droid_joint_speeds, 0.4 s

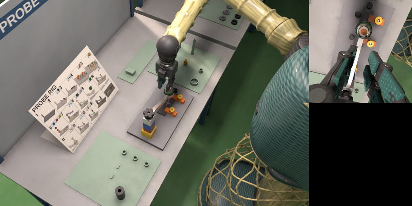R joints 95 40 89 122 95 90 3, 590 -56 238, -1 0 -100, -98 19 1, 25. Torso joints 747. Base. Camera 401 727 1281, 16 -53 -83, -95 -31 1

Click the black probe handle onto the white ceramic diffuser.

[0.02, -0.48, 0.04, -0.29, 0.05, 0.02, 0.20, 0.67, 0.000, 0.000, 0.000, 0.000]
